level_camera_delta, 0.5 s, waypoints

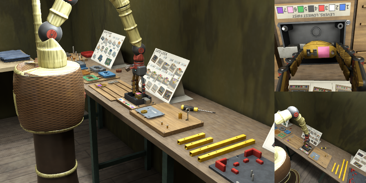R 6 742 2109, 0 100 0, -51 0 86, 81. Base. Camera 801, 0 33 94, 100 1 0

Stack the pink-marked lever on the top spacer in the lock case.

R500504500500500500515 B500500500
